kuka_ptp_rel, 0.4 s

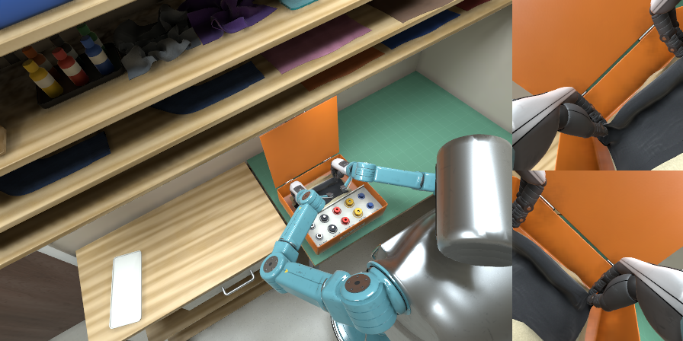R joints 31 15 -49 92 -5 -70 54, 523 -87 64, 12 0 -99, 99 -3 12, 0, tips 16 41 125, 21 54 126, 4 51 126. L joints 48 28 -73 93 8 -66 70, 529 110 65, 12 0 -99, -99 2 -12, 0, tips 13 -39 126, 20 -53 126, 3 -53 128. Torso joints 367. Base. Camera 27 399 1178, 54 -15 -83, -49 -86 -16

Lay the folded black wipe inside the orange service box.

R: PTP_REL {A1 -0.06, A2 -0.88, A3 -0.37, A4 -4.35, A5 -2.16, A6 4.33, A7 1.20}
L: PTP_REL {A1 -0.07, A2 -1.36, A3 -1.29, A4 -4.84, A5 -1.98, A6 3.99, A7 1.49}
